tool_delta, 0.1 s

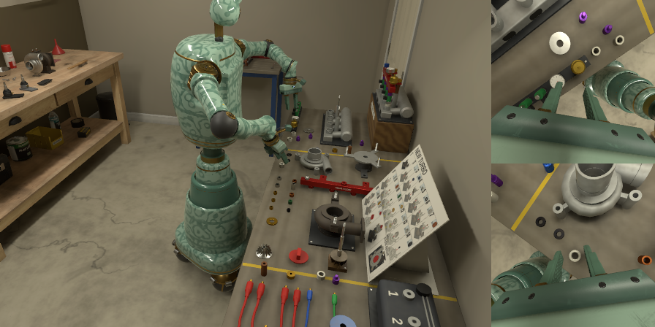R 165 810 1432, 41 87 27, 54 0 -84, 40. L 247 734 1859, 10 98 -17, -87 0 -50, 40. Base. Camera 851, 0 50 86, 100 0 0

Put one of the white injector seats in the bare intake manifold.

R500500500500500500500 L537520530498504511500 B500500500
